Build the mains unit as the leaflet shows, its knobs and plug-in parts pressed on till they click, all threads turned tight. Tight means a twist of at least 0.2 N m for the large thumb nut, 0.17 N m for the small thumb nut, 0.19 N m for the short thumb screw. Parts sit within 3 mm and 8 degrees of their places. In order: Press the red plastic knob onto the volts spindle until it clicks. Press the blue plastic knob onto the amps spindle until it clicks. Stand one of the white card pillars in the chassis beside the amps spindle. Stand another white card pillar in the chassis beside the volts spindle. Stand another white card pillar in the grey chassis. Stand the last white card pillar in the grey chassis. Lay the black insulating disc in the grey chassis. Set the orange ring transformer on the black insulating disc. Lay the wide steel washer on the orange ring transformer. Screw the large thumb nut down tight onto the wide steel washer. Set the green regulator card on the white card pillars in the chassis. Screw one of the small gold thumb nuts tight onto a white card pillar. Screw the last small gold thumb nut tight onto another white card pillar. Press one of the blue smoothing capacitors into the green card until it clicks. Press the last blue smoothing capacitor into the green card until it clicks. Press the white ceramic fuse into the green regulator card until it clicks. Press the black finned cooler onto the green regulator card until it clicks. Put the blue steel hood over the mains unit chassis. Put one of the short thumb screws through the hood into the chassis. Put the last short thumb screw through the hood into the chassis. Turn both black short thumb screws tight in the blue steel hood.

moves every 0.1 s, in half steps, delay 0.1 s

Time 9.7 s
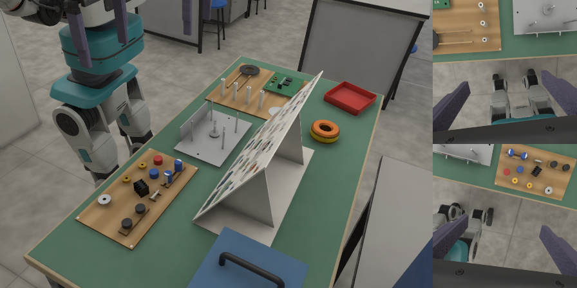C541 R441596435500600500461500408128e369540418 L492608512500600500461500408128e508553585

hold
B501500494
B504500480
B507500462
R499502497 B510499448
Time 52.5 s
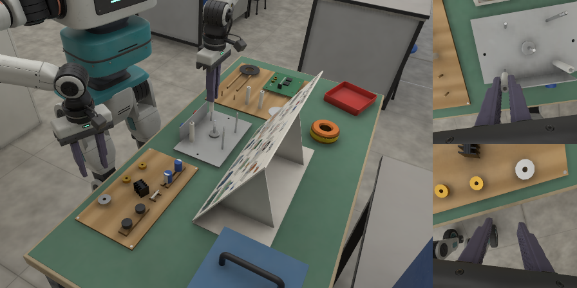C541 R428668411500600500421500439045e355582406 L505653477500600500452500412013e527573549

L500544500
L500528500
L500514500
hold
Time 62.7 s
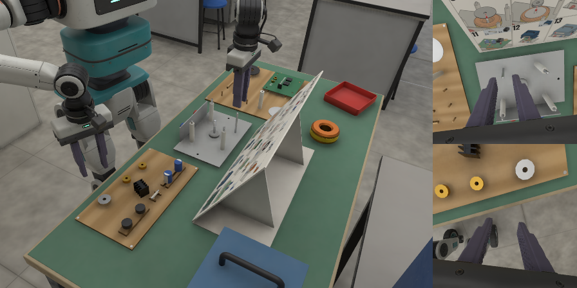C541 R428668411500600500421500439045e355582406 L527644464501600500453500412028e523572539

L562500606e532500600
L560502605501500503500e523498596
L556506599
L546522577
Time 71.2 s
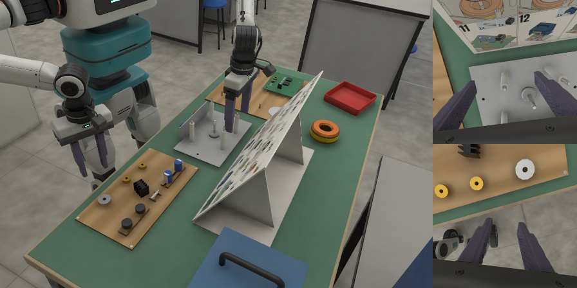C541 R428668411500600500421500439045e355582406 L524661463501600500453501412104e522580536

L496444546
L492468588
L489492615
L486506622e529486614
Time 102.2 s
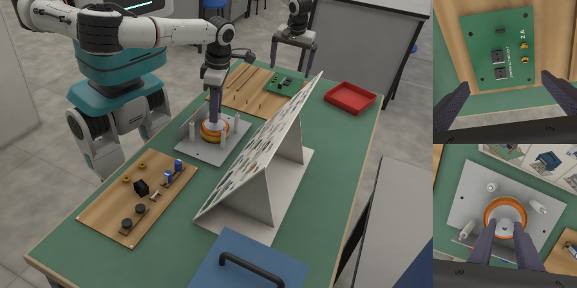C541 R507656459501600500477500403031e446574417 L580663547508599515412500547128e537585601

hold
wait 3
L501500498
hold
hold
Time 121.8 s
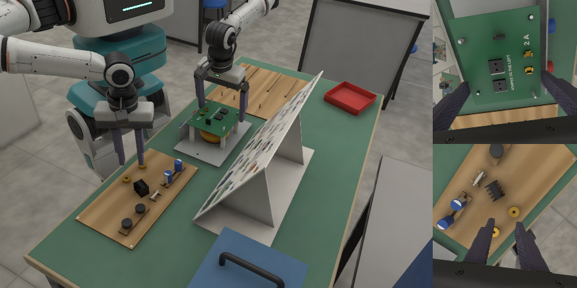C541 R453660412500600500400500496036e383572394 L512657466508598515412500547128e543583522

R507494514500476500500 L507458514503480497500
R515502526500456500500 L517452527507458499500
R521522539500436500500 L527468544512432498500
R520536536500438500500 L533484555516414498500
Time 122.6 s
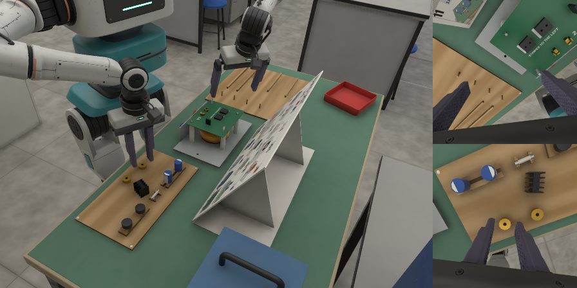C541 R458668420500600500416500446036e392575393 L522646483486594530409499458128e547580535

L528490548513412510500
L528488546510412513500e510504595
L529486545509410515500e504500599
L530486543506410516500
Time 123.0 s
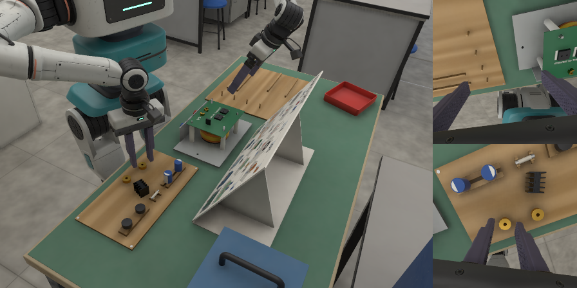C541 R458668420500600500415500447036e392576393 L529644493460590519456499410128e551582553

L533488540504412517500
L536488539500412515500
L537488537498410516500
R500500500 L537490535496412516500
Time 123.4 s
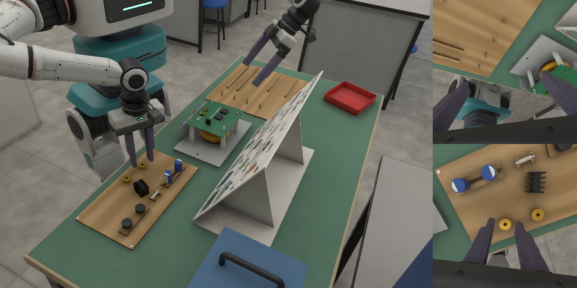C541 R458668420500600500415500447036e392575393 L537641503446582482531500405128e546584585

L540492534494416515500
L534504527494434510500
L523524518496460505500
L510530508497482501500
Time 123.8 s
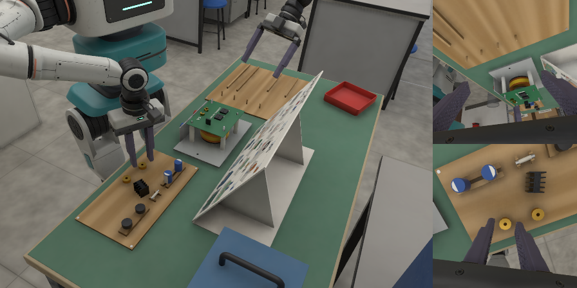C541 R458668421500600500415500447036e392575393 L544641509455577455571500430128e536585602

L504516502
L502504501500500500500
L500500500
hold
hold
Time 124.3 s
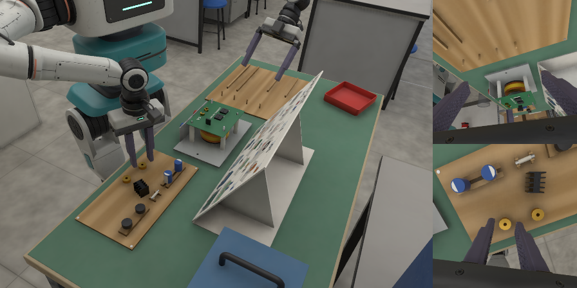C541 R458668420500600500415500447036e392575393 L545644509457577452575500433128e534585605

R500520500
R500538500
R498530499
hold
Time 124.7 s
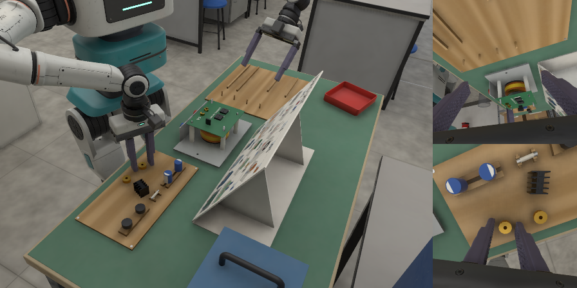C541 R458673420500600500415500447036e393577393 L545644509457577452574500433128e534585605

hold
hold
R500500500500500500463
hold
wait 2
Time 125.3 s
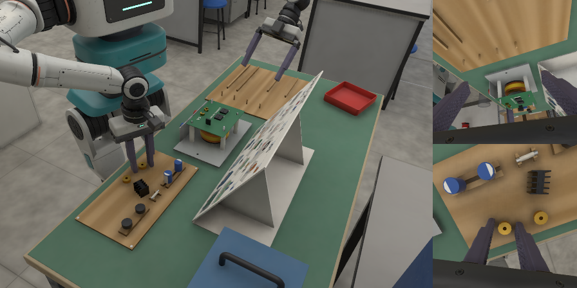C541 R457673420500600500415500447036e393578393 L545644509457577452574500433128e534585605

hold
hold
R502496501
R501478503e497484501
R502458510500496500500e495472502
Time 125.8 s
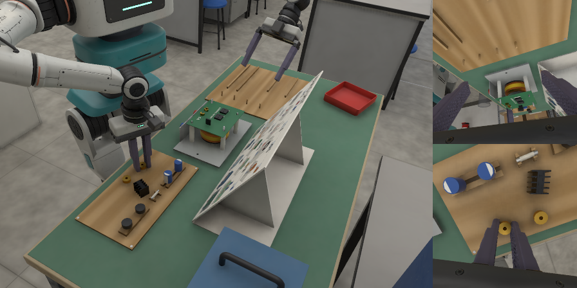C541 R458673420500600500415500447020e393578393 L545644509457577452574500433128e534585605

R513456542500484500500
R529464577500470500500
R538468600500460500500
R540466612502456501500
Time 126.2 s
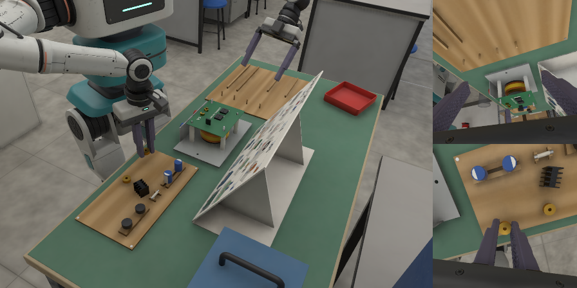C541 R461664429500600500422500437020e399573394 L544644509457577452574500433128e534586605

R545466612502454501500e605474535
R552466608500454500500
R565464599501454498500
R578462589503452499500
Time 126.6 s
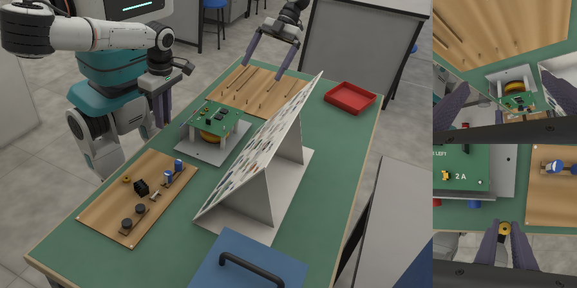C541 R471657453500600499448499414020e422568401 L545644509457577452574500433128e534585605

R593462573503452499500
R599462563500454500500
R601466555501458498500
R594474550501460498500
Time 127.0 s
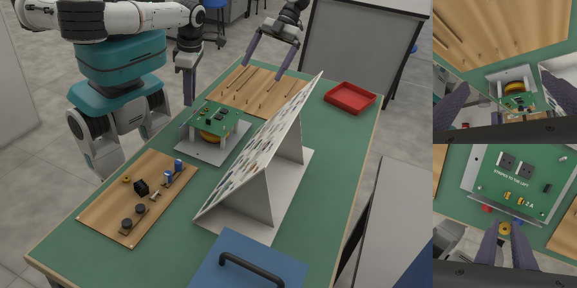C541 R490648470499600500482500402020e442567415 L545644509457577452574500433128e534585605

R565500531501472498500
R531524513499488497500e520510524
R510522502499496497500
R503508499
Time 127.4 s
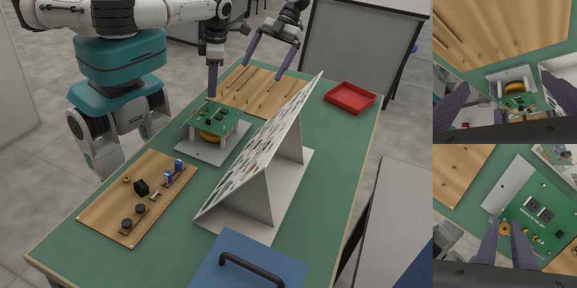C541 R505649478499600500503500400020e452569426 L545644509457577452574500433128e534585605

R501502498
hold
hold
R500504500
R500510500
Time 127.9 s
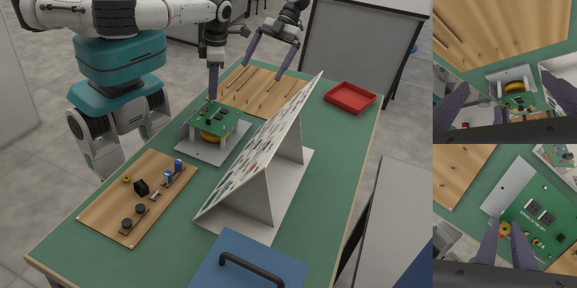C541 R505649478500600500503500400020e452570426 L545644509457577452574500433128e534585605

R500512500
R500510500
R500512500
R500514500
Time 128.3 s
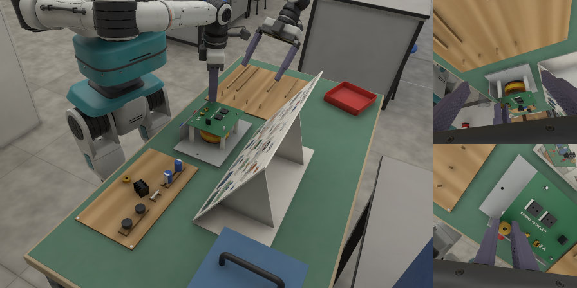C541 R505651478500600500503500400020e452571426 L545644509457577452574500433128e534585605

R500514500
R500512500
hold
R500506500
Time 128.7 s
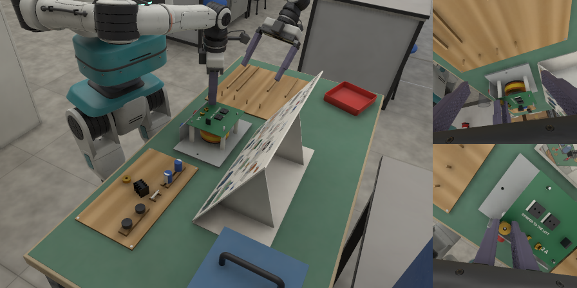C541 R505654478500600500503500400020e453572426 L545644509457577452574500433128e534585605

hold
hold
R500500500
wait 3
R500500500500500500510
R500500500500500500505
hold
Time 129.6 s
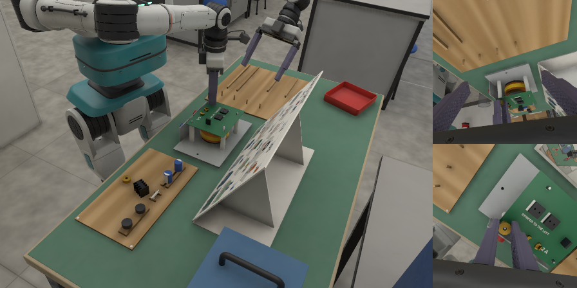C541 R505654478500600500503500400020e453572426 L545644509457577452574500433128e534585605

hold
hold
hold
R501502503
R500506506
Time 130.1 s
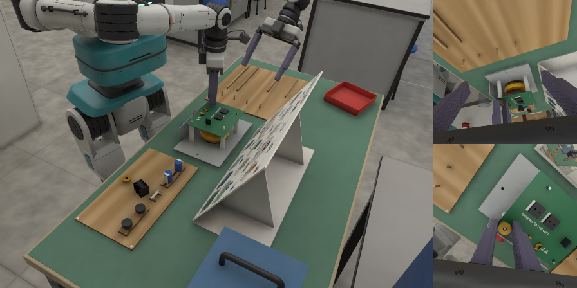C541 R505654478500600500503500400025e453572426 L545644509457577452574500433128e534585605

R492508508
R476506505
R467502501
R477500493
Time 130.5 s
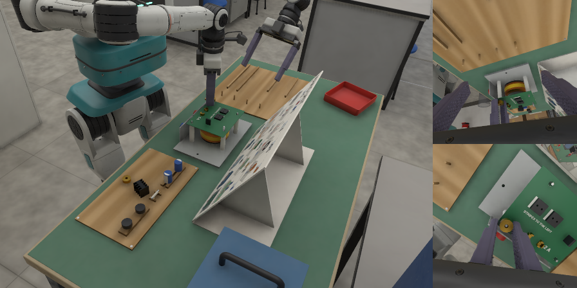C541 R502655478500600499503499400025e452572425 L545644509457577452574500433128e534585605

R507500488
R548500489
R563500500
R543500507
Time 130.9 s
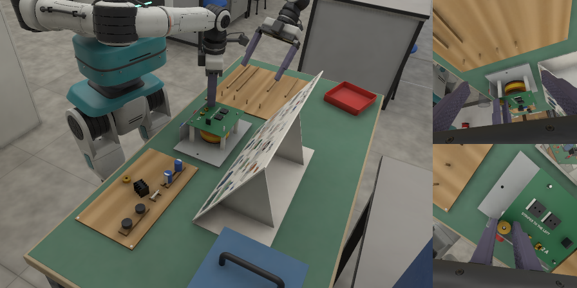C541 R506655477499600501503501400025e452573425 L544644509457577452574500433128e534585605

R501502513
R453500509
R435500499
R456498492
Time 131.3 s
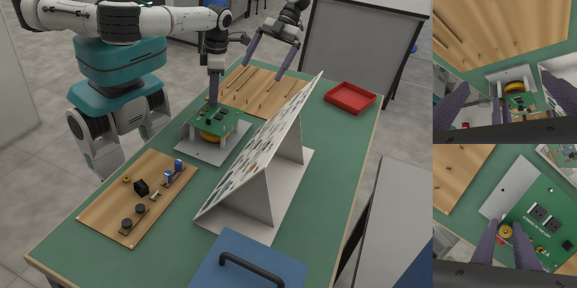C541 R504655478500600499503499400025e453573426 L545644509457577452574500433128e534585605

R499498487
R550500490
R566502502
R543502507
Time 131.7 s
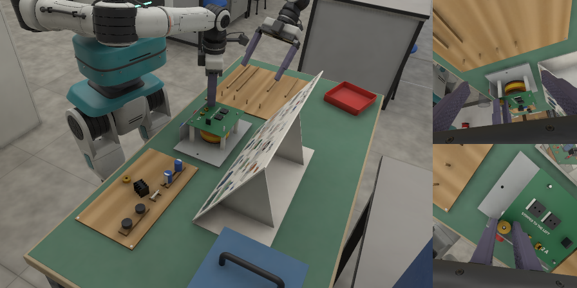C541 R506655477500600501503501400025e452573425 L544644509457577452574500433128e534585605

R499500513
R453498509
R437500500
R456500492
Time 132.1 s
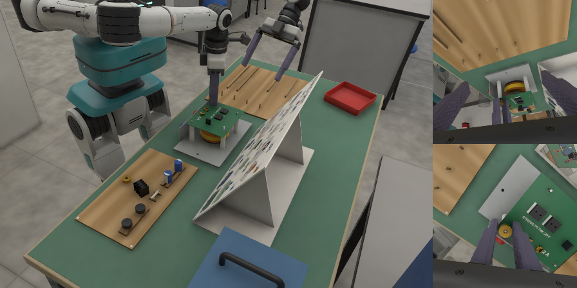C541 R504655478500600499503499400025e453573426 L545644509457577452574500433128e534585605

R499500487
R547500491
R565500501
R543500507
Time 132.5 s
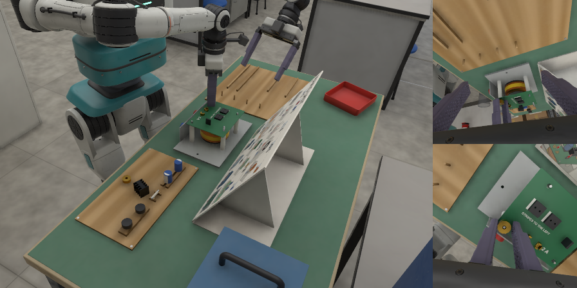C541 R506655477500600500503500400025e452573425 L544644509457577452574500433128e534585605

R501500513
R453500509e484484480
R435500499
R457500493
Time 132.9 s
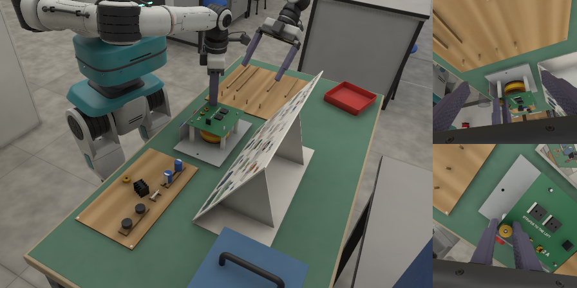C541 R502655478500600500503500400025e452572424 L545644509457577452574500433128e534585605

R501500487
R548500489
R563500500
R543500507
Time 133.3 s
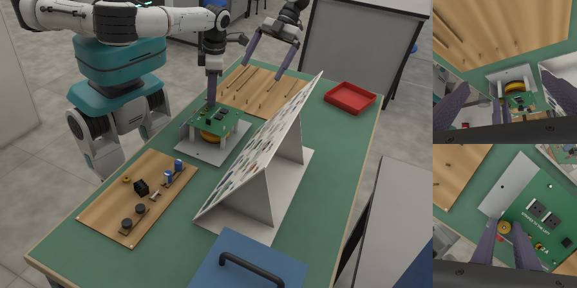C541 R506655477500600500503500400025e452573425 L544644509457577452574500433128e534585605

R501500513
R453500509
R435500499
R456500492
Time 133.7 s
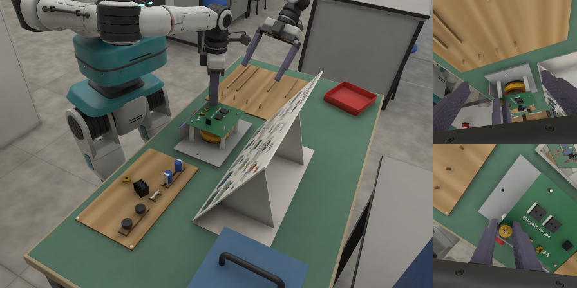C541 R504655478500600499503499400025e453573426 L545644509457577452574500433128e534585605

R499500487
R550500490
R565500501
R543500507
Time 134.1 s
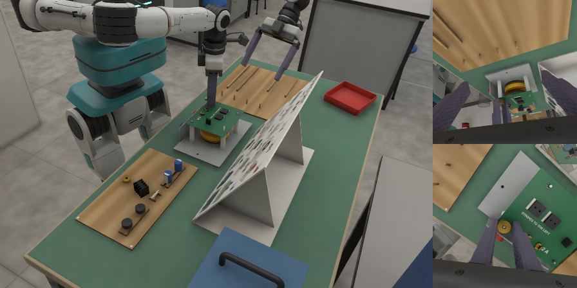C541 R506655477499600501503501400025e452573425 L544644509457577452574500433128e534585605

R501500513
R455500509
R435500499
R456500492
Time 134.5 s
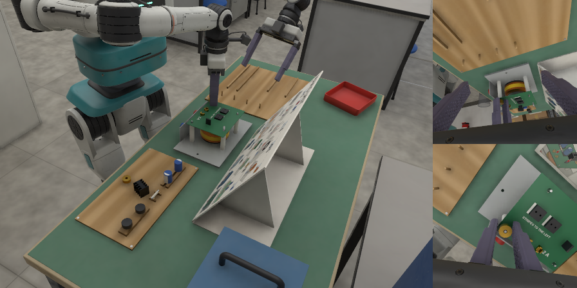C541 R504655478500600499503499400025e454573426 L545644509457577452574500433128e534585605

R498500488
R547500491
R565500501
R543500507
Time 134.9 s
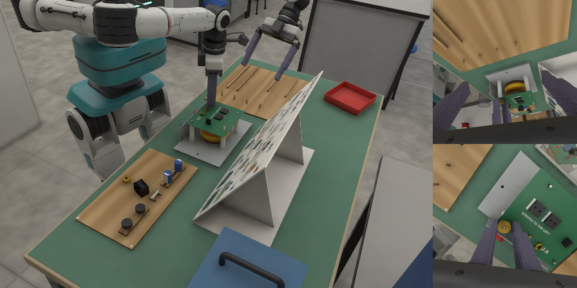C541 R506655478499600500503500400025e452573425 L544644509457577452574500433128e534585605

R501500513
R453500509e484484480
R435498499
R456500492
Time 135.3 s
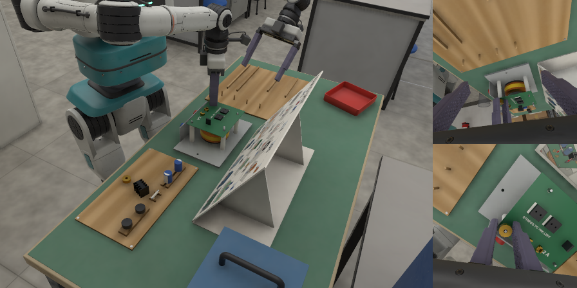C541 R502655478500600500503500400025e452572425 L545644509457577452574500433128e534585605

R501500487
R548500489
R565500501
R543500507
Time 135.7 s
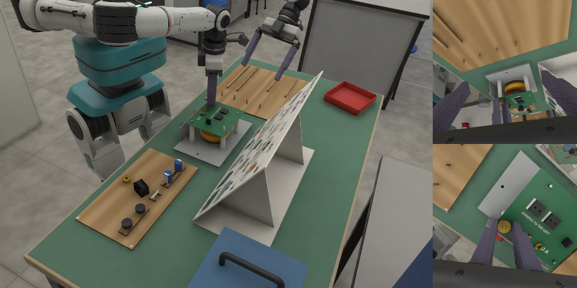C541 R506655478500600501503501400025e452573425 L544644509457577452574500433128e534585605

R499500513
R453500509
R435500499
R456500492
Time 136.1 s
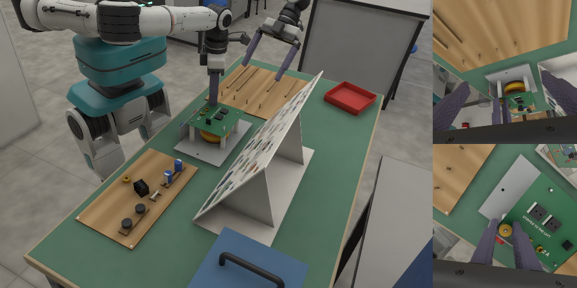C541 R502655478500600500503499400025e452572424 L545644509457577452574500433128e534585605

R501500487
R550500490
R557500498
R520500500
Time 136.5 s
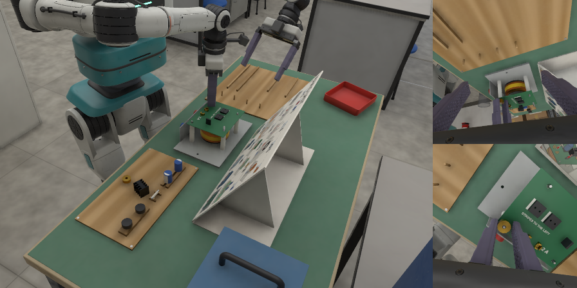C541 R506655478499600501504501400025e452573425 L544644509457577452574500433128e534585605

R483500504
R480500502
hold
hold
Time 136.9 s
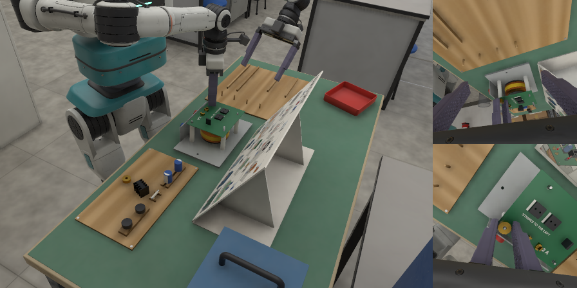C541 R505655478500600500503500400025e453573426 L544644509457577452574500433128e534585605

hold
R500500500500500500475
hold
hold
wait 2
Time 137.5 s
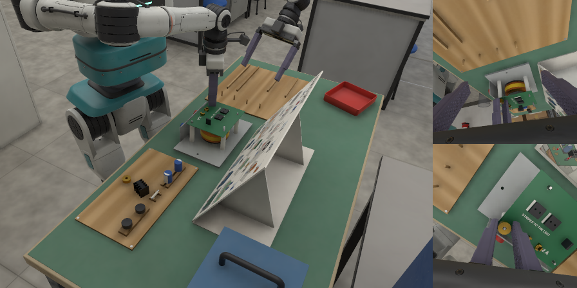C541 R505655478500600500503500400025e453573426 L545644509457577452574500433128e534585605

hold
R500500500500516500500
R500500500500556500500
R500500500500588500500e500484504
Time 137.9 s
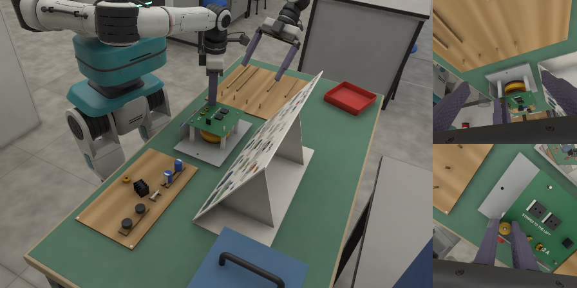C541 R505655478500600500498500400020e453573426 L545644509457577452574500433128e534585605

R500500500500600500500
R502500501500602500500
R502500501500602500500
R502500501500602500500
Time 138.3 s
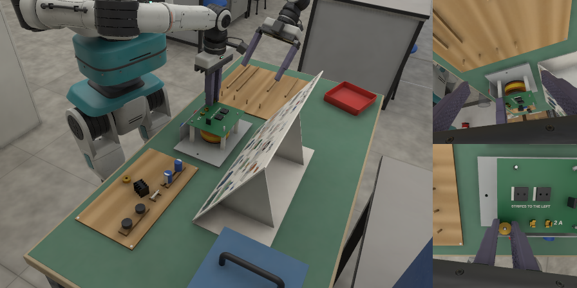C541 R505655478500600500434500425020e453570427 L545644509457577452574500433128e534585605

R502500501500604500500e498480506
R502500501500604500500
R502500501500602500500
R502500501500602500500
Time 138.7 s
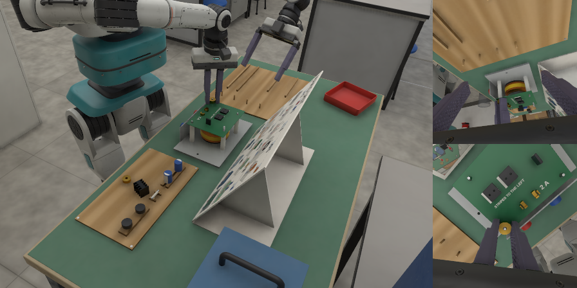C541 R505655478500600500400500493020e453567428 L545644509457577452574500433128e534585605

R502500501500604500500
R502500501500594500500
R500500500500474500500
hold
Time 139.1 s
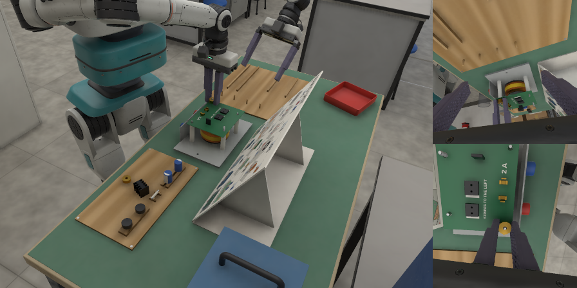C541 R505655478500600500420500560021e453564429 L545644509457577452574500433128e534585605

hold
hold
hold
R501500498500524500500
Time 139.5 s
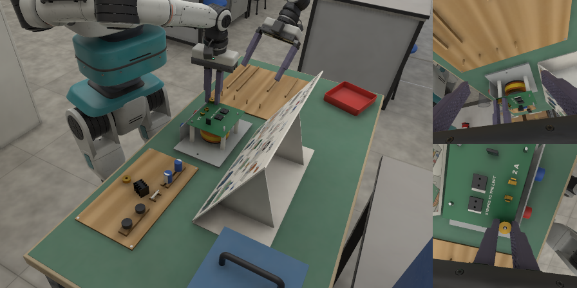C541 R505655478500600500408500538020e453566429 L545644509457577452574500433128e534585605

R501500498500548500500
R500500500500540500500
hold
hold
